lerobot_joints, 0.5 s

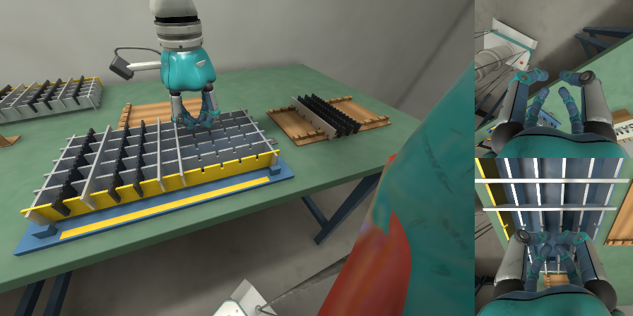R joints 59 51 -66 115 -107 89 -36, 393 -199 89, 1 -1 -100, 33 -94 2, 12, tips 0 -15 121, 10 0 120, 0 10 120, -14 0 120. L joints 106 84 -121 119 -80 60 119, 381 370 165, 0 0 -100, 30 95 0, 27, tips 0 21 123, 20 0 123, 0 -20 123, -20 0 123. Torso joints 531. Base. Head -44 44. Camera 135 -57 268, 52 -50 -69, -70 -72 0
{"right_j1.pos": 59.3, "right_j2.pos": 51.3, "right_j3.pos": -65.8, "right_j4.pos": 115.0, "right_j5.pos": -107.2, "right_j6.pos": 89.0, "right_j7.pos": -36.2, "right_grip.pos": 10, "right_thumb_x.pos": 0.0, "right_thumb_y.pos": -15.4, "right_thumb_z.pos": 120.8, "right_index_x.pos": 10.4, "right_index_y.pos": 0.0, "right_index_z.pos": 119.9, "right_middle_x.pos": 0.0, "right_middle_y.pos": 10.4, "right_middle_z.pos": 120.0, "right_ring_x.pos": -13.7, "right_ring_y.pos": 0.0, "right_ring_z.pos": 120.0, "left_j1.pos": 106.3, "left_j2.pos": 84.1, "left_j3.pos": -120.9, "left_j4.pos": 119.3, "left_j5.pos": -80.3, "left_j6.pos": 59.9, "left_j7.pos": 118.9, "left_grip.pos": 22, "left_thumb_x.pos": 0.0, "left_thumb_y.pos": 20.7, "left_thumb_z.pos": 123.3, "left_index_x.pos": 20.3, "left_index_y.pos": 0.0, "left_index_z.pos": 123.5, "left_middle_x.pos": 0.0, "left_middle_y.pos": -20.1, "left_middle_z.pos": 123.3, "left_ring_x.pos": -20.0, "left_ring_y.pos": 0.0, "left_ring_z.pos": 122.9, "t1.pos": 530.8, "forward.pos": 0.0, "left.pos": 0.0, "turn_left.pos": 0.0, "pan.pos": -44.1, "tilt.pos": 44.0}

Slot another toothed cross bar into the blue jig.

{"right_j1.pos": 48.1, "right_j2.pos": 77.4, "right_j3.pos": -60.6, "right_j4.pos": 126.3, "right_j5.pos": -102.7, "right_j6.pos": 79.3, "right_j7.pos": -49.8, "right_grip.pos": 15, "right_thumb_x.pos": 0.0, "right_thumb_y.pos": -16.6, "right_thumb_z.pos": 122.9, "right_index_x.pos": 16.6, "right_index_y.pos": 0.0, "right_index_z.pos": 123.0, "right_middle_x.pos": 0.0, "right_middle_y.pos": 16.4, "right_middle_z.pos": 123.2, "right_ring_x.pos": -16.2, "right_ring_y.pos": 0.0, "right_ring_z.pos": 123.1, "left_j1.pos": 106.3, "left_j2.pos": 84.1, "left_j3.pos": -120.9, "left_j4.pos": 119.3, "left_j5.pos": -80.3, "left_j6.pos": 59.9, "left_j7.pos": 118.9, "left_grip.pos": 22, "left_thumb_x.pos": 0.0, "left_thumb_y.pos": 20.8, "left_thumb_z.pos": 123.3, "left_index_x.pos": 20.4, "left_index_y.pos": 0.0, "left_index_z.pos": 123.5, "left_middle_x.pos": 0.0, "left_middle_y.pos": -20.2, "left_middle_z.pos": 123.5, "left_ring_x.pos": -20.4, "left_ring_y.pos": 0.0, "left_ring_z.pos": 122.8, "t1.pos": 530.8, "forward.pos": 0.2, "left.pos": -0.1, "turn_left.pos": 0.0, "pan.pos": -44.0, "tilt.pos": 44.0}
